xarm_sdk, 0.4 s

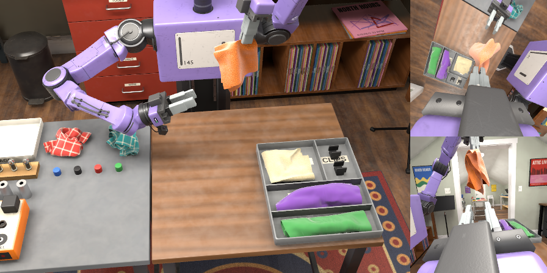R 428 -64 260, 2 93 36, 99 -6 11, 30. L 428 88 457, 6 -22 -97, -97 -26 0, 4. Base. Camera 1461 -80 1177, -69 4 -72, 8 100 -2
right.set_servo_cartesian([427.9, -64.2, 260.2, 17.9, -68.0, -110.3])
right.set_gripper_position(269)
left.set_servo_cartesian([428.5, 87.8, 456.9, 179.8, -13.2, -75.1])
left.set_gripper_position(32)
base.move(0.0, 0.0, 0.0)

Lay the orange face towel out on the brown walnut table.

right.set_servo_cartesian([435.1, -45.3, 271.9, 25.7, -63.4, -120.8])
left.set_servo_cartesian([426.3, 86.9, 457.3, 180.0, -13.1, -62.6])
left.set_gripper_position(34)
base.move(0.1, 0.0, 0.0)
